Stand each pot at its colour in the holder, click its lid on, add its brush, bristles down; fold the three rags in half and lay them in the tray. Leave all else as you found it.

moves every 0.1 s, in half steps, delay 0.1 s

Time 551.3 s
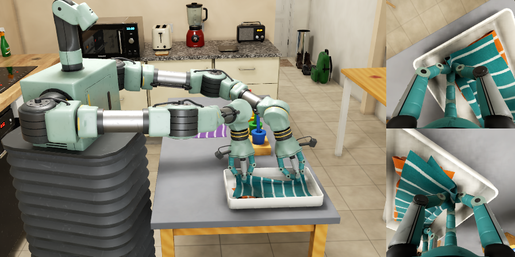C524 R538678538509599488499512599000t500491643i504505641m494504642e487603494 L585678539531593480501479402000t500510644i505496641m494497642e514609597

Rt500521486i479485480m524485479 L496496501t500478485i478514481m525514479
R494498500t500510495i490492493m512492492 Lt500489494i490508493m512507492
Rt500496501i506501503m497501502 L496496501503500500500t500503501i505499503m496498502
R494496500503500500500t500491503i512504505m491505504 L494496500506500500500t500508502i511495505m490494504
R494496500506500500500t500490503i513505505m489506505 L494496500508500500500t500509502i513494505m488493504
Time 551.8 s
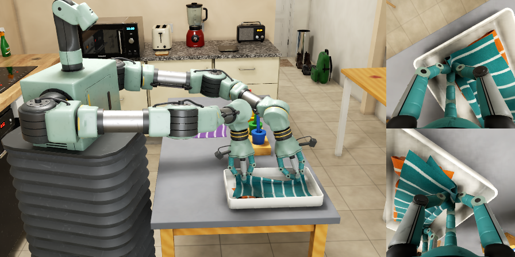C524 R538678539509599488499512599003t500488644i506506643m493505643e487603494 L585678539531593481501480402002t500512645i507496643m493496643e514609597

R496496501507500499500t500493502i509504503m492504503 L496496501510500499500i508496503m492495503
R497496506510500499500t500498500i503501501m497501501 L497496506513500499500t500502501m497498501
R498496510513500499500 L495496510516500499500
R496496514514500501500t500501500 L495494515517500501500
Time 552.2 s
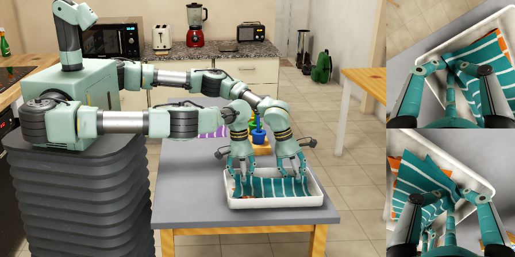C524 R538678540509599493499507600022t500481646i517510647m484509647e487604492 L585678540531594487501486401022t500519647i516491647m483490647e514607594

R495494515513500499500 L495494518517500501500
R496492514513500499500 L496490517517500501500
R496490514511500501500 L495490515516500499500
R498486513508500500500 L495484513513500499500
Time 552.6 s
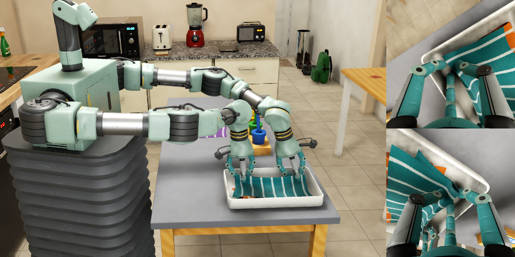C524 R538677543509600500499500600022t500481647i517509647m484509647e487605490 L585677543531595496501496400022t500519647i516491647m483490647e515605592

R497480511506500500500 L495480513
R495472513 L495472513m501500500
R497466511 L495466513
R495460510 L492460510
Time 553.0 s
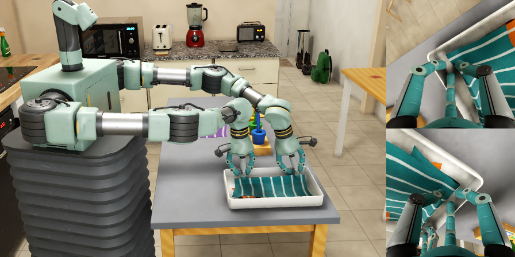C524 R538674545509600504499496600022t500481647i517509647m484509647e487603490 L584674546531595500501500400021t500519647i516491647m484491646e515602593

R496454504 L491454505
R496452501 L487452501
R497452497 L487452501
R496458498 L487456498
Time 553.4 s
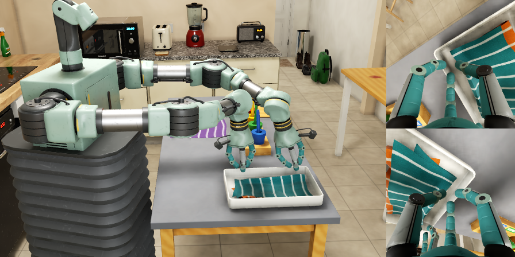C524 R538667546509600504499496600022t500481647i517509647m484509647e487598490 L583667547531595500501500400021t500519647i516491647m484491646e515597596

R496464498 L490464498
R496476498 L493476498
L494486500
hold
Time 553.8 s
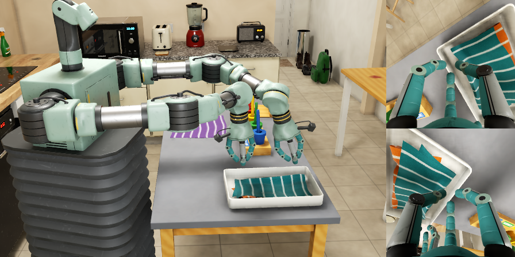C524 R538662546509600504499496600022t500481647i517509647m484509647e487595490 L582662547531595500501500400021t500519647i516491647m484491646e515594597

hold
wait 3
L496494498
hold
hold
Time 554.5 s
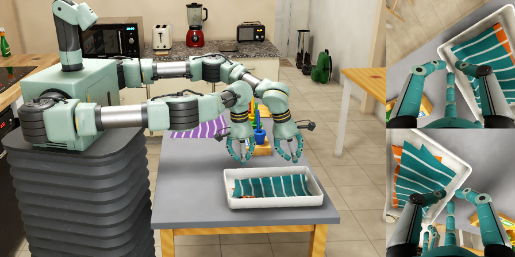C524 R538662546509600504499496600022t500481647i517509647m484509647e487595490 L582662547531595500501500400021t500519647i516491647m484491646e515594597

L494496500
hold
hold
hold
R486496499t500492500i507504500m493504500 L487496501501498501500t500508500i507496500m493496500
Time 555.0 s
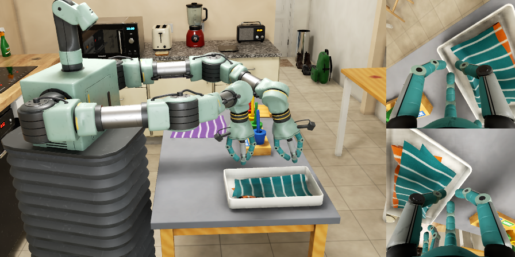C524 R538662546509600504499496600022t500481647i517509647m484509647e487595490 L582662547531595500501500400021t500519647i516491647m484491646e515594597

R474496502t500483500i514508500m486508500 L473496503500498503500t500516500i514492500m485492500
R456496502499498501500t500477500i520512500m480512500 L452496506500498506500t500523500i520488500m479488500
R440498506499496501500t500481500i518510500m482510500 L433496509500496508500t500519500i518490500m482490500e495502537
R425498509498496504500 L419496512499496511500
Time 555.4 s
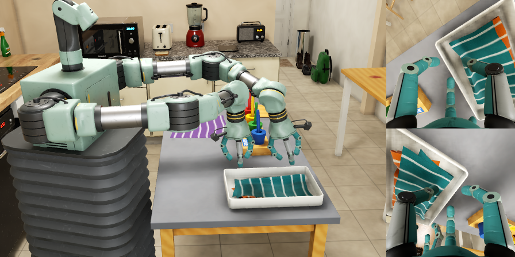C524 R533662547508600503498497600065t500459647i535520647m465520647e488595487 L576662548528596501502500400065t500542647i535480647m465480647e514593601

R416498509498494504500 L410498514499494514500m495497500
R413498509498494504500 L406498515498494515500
R413498509498494504500m499501500 L404496514499494517500
R413496509498496504500 L404496514499496517500
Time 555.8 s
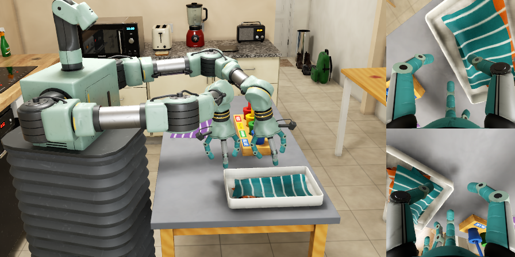C524 R519662549506600502495498600076t500454647i540523647m460522647e488594483 L561662551521598500506499400075t500546647i540478647m461477647e513592610

R413496509498496504500 L404496514501496516500
R413498509498494504500 L404498517499494514500
R413498509497494506500 L403498515499494514500
R412498510497494506500 L404498517498494515500
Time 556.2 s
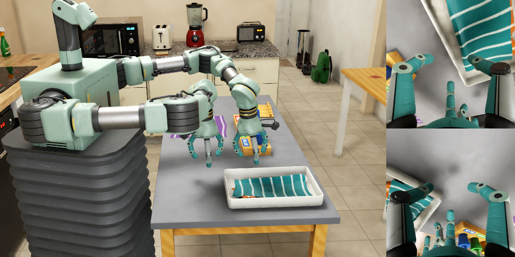C524 R504662550504600501492499600076t500454647i540523647m460523647e488593482 L544662553512599501509500400075t500546647i540477647m461477647e511591617

R413498511498494504500 L406496515499496517500
R417498510498494504500 L410496514499496514500
R425498506500496506500 L416496511499496514500
R439498504 L434498508499496511500
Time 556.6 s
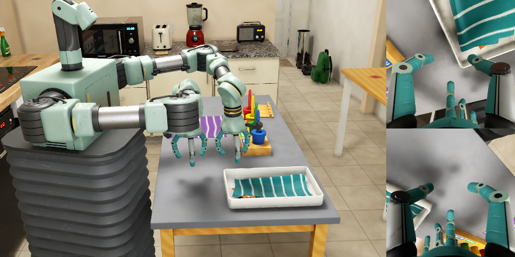C524 R490662552502600500488500599076t500454647i540523647m460523647e488594483 L529662556504600500511499401075t500546647i540477647m461477647e509592623

R455498503500498503500 L452498506
L473498503501498504500
R487498501
L494498500
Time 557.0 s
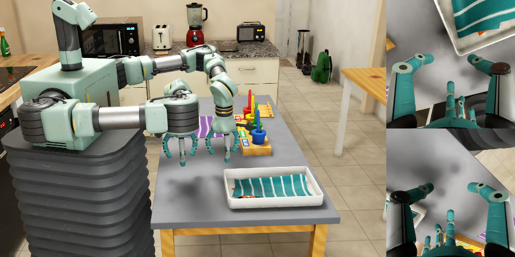C524 R485662553501600500488500599076t500454647i540523647m460523647e488594484 L523662557501600500513500401075t500546647i540477647m461477647e508592625

hold
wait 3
B499503500
B496510499
B493517497
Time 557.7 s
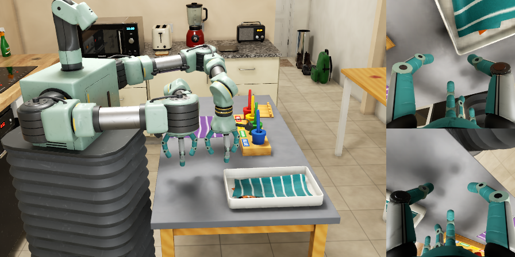C524 R485662554500600501488499599076t500454647i540523647m460523647e487594485 L523662558500600501513501401075t500546647i540477647m461477647e508592626

B491524496
B489531496
B486538495
B484543493
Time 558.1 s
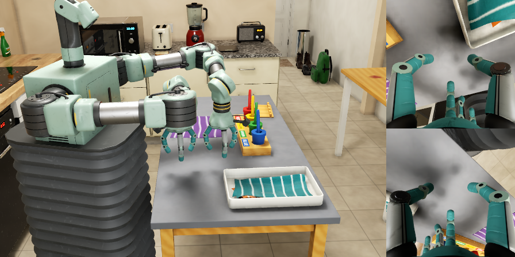C524 R483662566500600500489500599076t500454647i540523647m460523647e485594497 L522662570500600500511500401075t500546647i540477647m461477647e507592638

B482548493
B481553492
B479557492
B478560491
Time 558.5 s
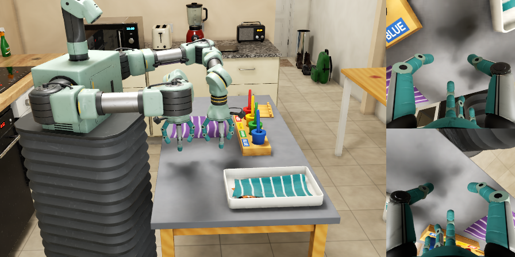C524 R482662587500600500491500600076t500454647i540523647m460523647e482594518 L520662590500600500509500400075t500546647i540477647m461477647e508592659

B477563491
B476565490
B475566490
B476566491
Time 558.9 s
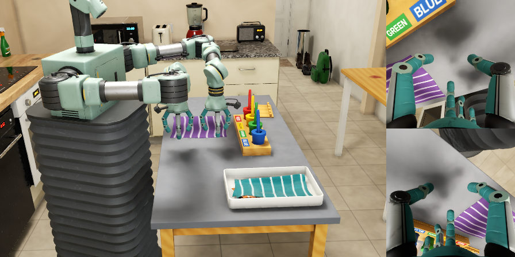C524 R481662614500600500494500600076t500454647i540523647m460523647e479594545 L519662616500600500506500400075t500546647i540477647m461477647e508592684

B476565491
B477563491
B477561491
R497496497 B479559491
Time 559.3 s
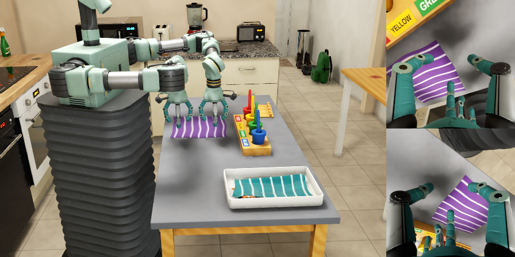C524 R480662640500600500497500600076t500454647i540523647m460523647e477594570 L519662641500600500504500400075t500546647i540477647m461477647e510592709

B480555492
B482550493
B483545494
L496496496 B485540494
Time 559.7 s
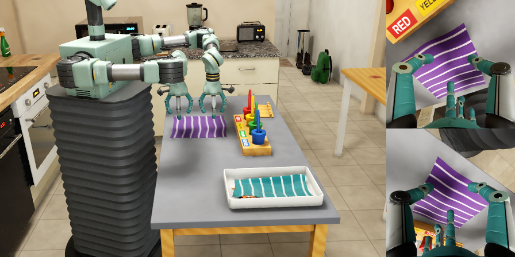C524 R480662661500600500499500600076t500454647i540523647m460523647e475594591 L519662661500600500501500400075t500546647i540477647m461477647e511592729

B487533495
B490527496
B493520497
B495513498
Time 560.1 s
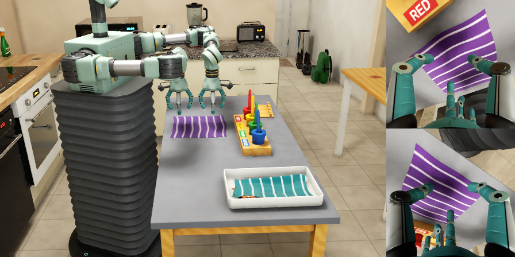C524 R481662673500600500500500600076t500454647i540523647m460523647e475594603 L519662672500600500500500400075t500546647i540477647m461477647e512592740

hold
hold
hold
R500508500i499500500m501500500 L500508500i499500500 B500500500
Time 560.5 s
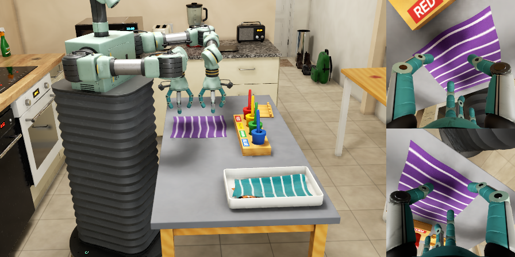C524 R481662674500600500500500600076t500454647i540523647m460523647e474594604 L519662673500600500500500400075t500546647i540477647m461477647e512592742

R503520506 L505520506
R507538507 L509538510
R510550505500498500500 L512550508500498500500
R511558501 L514558504
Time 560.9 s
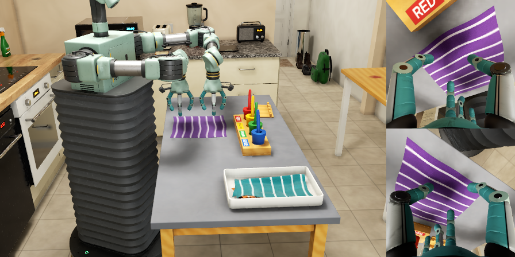C524 R482668675500600500500500600075t500454647i539523647m461523647e475598606 L520667674500600500500500400075t500546647i539477647m461477647e512595743

R508558500500498500500 L514560501
R506550500 L510552502
R501542501 L506542503
R500532500 L501532501
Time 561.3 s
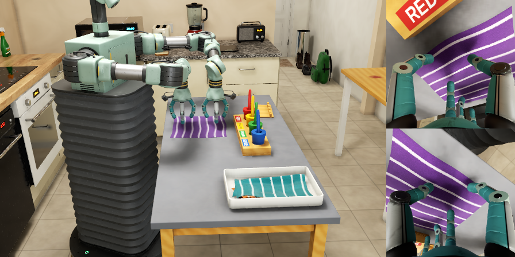C524 R484677675500600500499500600075t500454647i539523647m461523647e474604607 L523677675500600500501500400075t500546647i539477647m461477647e512601742

R499526501 L497526500
R497520500 L497520500
R496516498 L497516497
R497510497 L499508499
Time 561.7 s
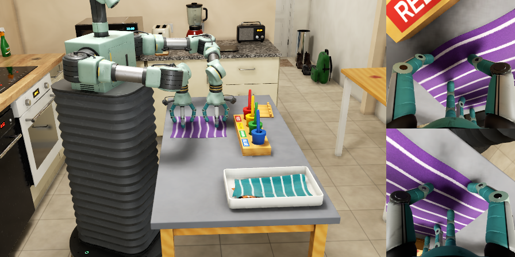C524 R484681675500600500499500600075t500454647i539523647m461523647e474607607 L523681675500600500501500400075t500546647i539477647m461477647e512603742

hold
R499500499
Li501500500
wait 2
Rt500503500i496498500m504498500 Lt500495499i495504499m506503499
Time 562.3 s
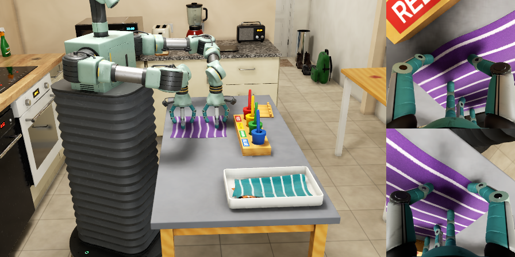C524 R484682675500600500499500600075t500454647i539523647m461523647e474608607 L523682675500600500501500400075t500546647i539477647m461477647e512604741

Rt500511498i487492497m513492497 Lt500486497i483510496m517510496
Rt500505499i494497499m506496499 L497500497t500478494i473516491m527516491
Rt500498500i501501500m498501500 Lt500482495i478513493m522512493
Ri506504502 Lt500509503i511494504m489494504
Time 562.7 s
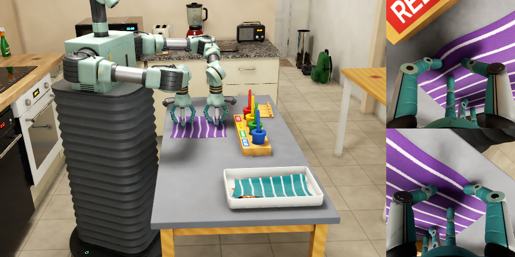C524 R484682675500600500499500600061t500460646i533519645m468519645e474608607 L523682675500600500501500400026t500525642i516491640m484491640e512604741

R497498497t500495501i507504502m493504501 Lt500518505i521488507m479488507
Rt500500501i504502501m497502501 Lt500513503i517490505m483490505
Rt500501500i501500501m501499501 Lt500507501i509495501m492495501
Rt500508499i492495499m510494499 Li506496501m495497501
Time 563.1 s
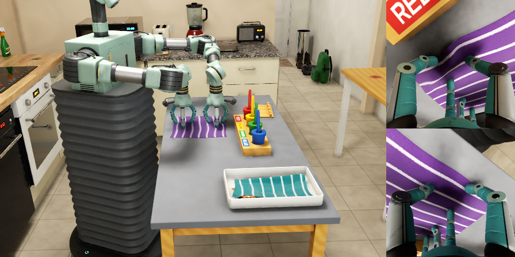C524 R484682675500600500499500600068t500457647i534520646m463522647e474608607 L523682674500600500501500400062t500541646i533481646m467481646e512604741

Rt500514497i484490496m518490496 Lt500501500m495497501
Rt500522493i473484489m528484489 Lt500497500i497502500m503502500
Rt500496501i506503501m495503501 Lt500490498i488507497m511507497
Rt500489503 Lt500484496i480512494m520511494
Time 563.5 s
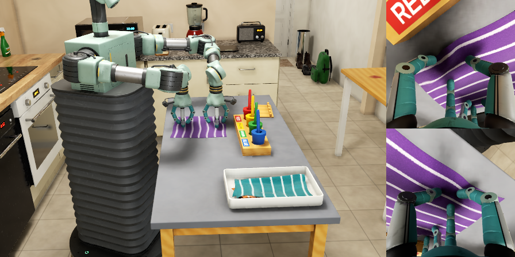C524 R484682675500600500499500600028t500473643i517510641m483510641e474608607 L523682674500600500501500400057t500538646i532482646m469483646e512604741

Lt500486496
R497496497m492504502 Lt500505502i507495503m492495503
Rt500497501i506503502m495503501 Lt500513504i516490505m483491505
R497498500i505503502m495503501 Li515491504
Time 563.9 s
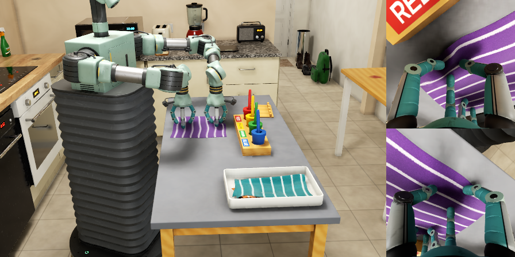C524 R484682675500600500499500600059t500461647i532518646m468519646e474608607 L523682674500600500501500400046t500533646i526485645m474485645e512604741

R497498500t500499500i505503501 Lt500507501i509495501m491495501
Rm497501500 Lt500504500i507496501m494496501
Rt500501500i505503501 Lt500503500m495497501
Lt500502500i505497501
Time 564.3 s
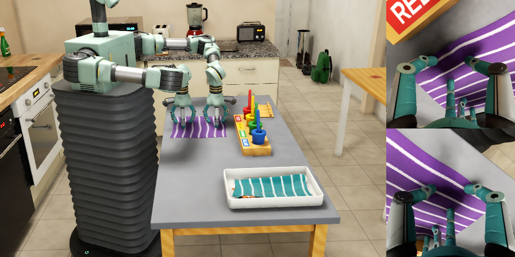C524 R484682675500600500499500600064t500461647i534520647m464521647e474608607 L523682674500600500501500400063t500541647i534480646m467481646e512604741

Ri504502501 Lt500499500
Rm501499500 Lt500499500m496498501
Rt500501500i502501501 Li502499501m498499501
R497496500t500504499i497498499m504498499 Lt500494499i493504499m507504499
R497492500t500508498i491495498m510495498 L497502500503500500500t500485496i482511494m518510494
R497486497t500506498i492496498m507496498 L499502499t500475492i469518486m531518486
R499482496t500499500i498499500m502499500 L499500496t500473489i467519482m532519482
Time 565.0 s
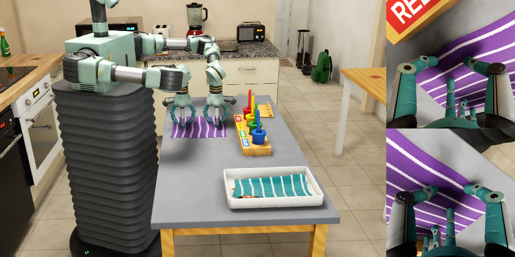C524 R484681675500600500499500600051t500467645i529517645m470517645e474607607 L523682675500600501501501400038t500529644i523487643m478487643e512604740

R497482494t500491501i508505501m492504501 Lt500509504i512493506m488493506
R496482496t500495502i505503502m496502502 L497496497t500515508i519489512m481488512
R497482497t500491501i510506501m491505501 L497496497t500515507i518488509m481488509
R497482497t500498500i503501500m498502500 Lt500505502i505497502m495497502
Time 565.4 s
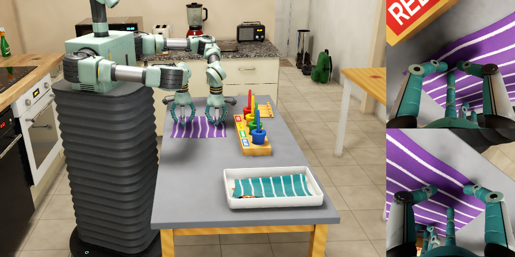C524 R484679674500600500499500600061t500461647i533519647m467519646e474605606 L523682674500600501501501400033t500525645i521488645m479488645e513604740

R497486497t500493500i507504500m493504500 L497500494t500507502i502498501m498499501
R497488497 Lt500532503i485509494m515509494
Ri504502500m496502500 L497500494t500497496i453527477m547527477
L497502494t500483490i449530466m551530466
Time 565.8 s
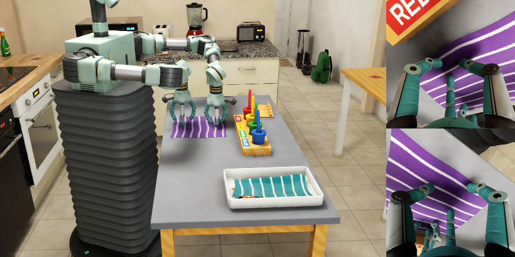C524 R484677674500600500499500600076t500454647i540523647m460523647e474604606 L523682674500600501501501400031t500535647i515491643m485491644e513604740

L497502494t500476489i464521473m536521473
L499498496t500502505i513487506m487487506
L497496497t500502506i518482505m482482505
hold
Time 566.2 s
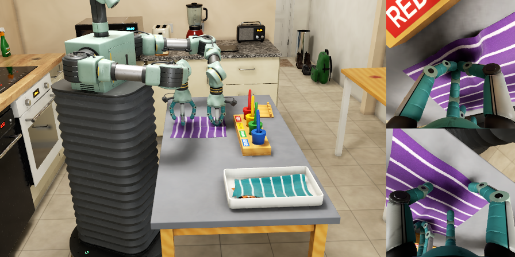C524 R484676674500600500499500600078t500453647i541523647m459523647e474604606 L523682673500600501501501400010t500522644i507504644m493504644e513604739

Li509489502m490487502
R499498499 Li504492501m495490501
L499498499i502493501m497491501
Lt500503502i502494501
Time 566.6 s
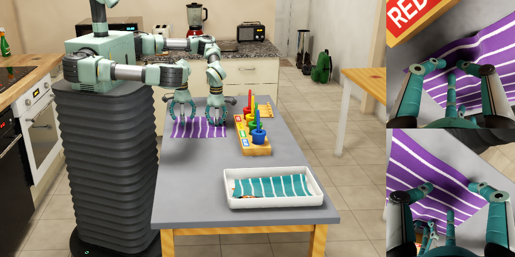C524 R484676674500600500499500600078t500453647i541523647m459523647e474604606 L523682673500600501501501400028t500521646i519491646m480489646e513604739

Li502495501
hold
Lt500503501m500501500
Lt500504501i501499500m501503500
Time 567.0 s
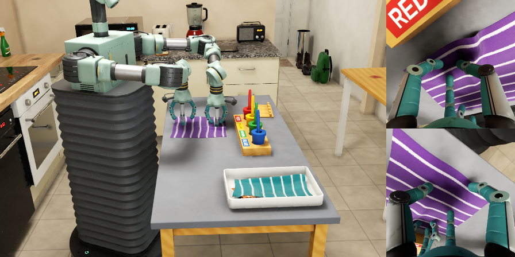C524 R484676674500600500499500600078t500453647i541523647m459523647e474604606 L523682673500600501501501400033t500522647i521486647m478485647e513604739

L497498500i501500500m502503500
L497492500497500500500i500501500
L496488498t500507501i503500500m498500500
L497482497t500507500i502501500
L497480497t500504499i504499500m496498500
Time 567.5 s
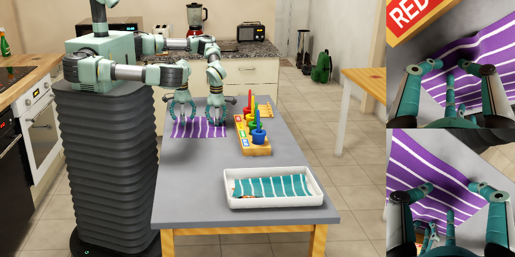C524 R484676674500600500499500600078t500453647i541523647m459523647e474604606 L523681673500600500501500400036t500527648i522486647m479487647e513603740

L497482497t500501499i502499500
L496488498t500502500i504498500m496498500
Lt500502500
L496496498
